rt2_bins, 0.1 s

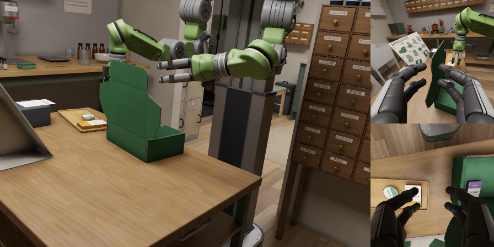R 543 -165 968, 4 0 -100, 14 99 1, 54, tips 19 -35 146, 18 35 147, -18 34 146, -18 -34 146. L 631 166 1138, 25 -93 -27, -97 -23 -10, 24, tips 18 20 147, 18 -20 147, -18 -20 147, -18 20 147. Base. Camera 1289 774 1277, -75 -60 -30, -64 76 9

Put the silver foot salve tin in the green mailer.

0 129 112 125 128 129 127 147 128 128 128 128 128 128 128 128 128 128 128 128 128 128 128 128 128 128 208 128 128 128 128 128 128 128 128 128 128 128 128 128 128 128
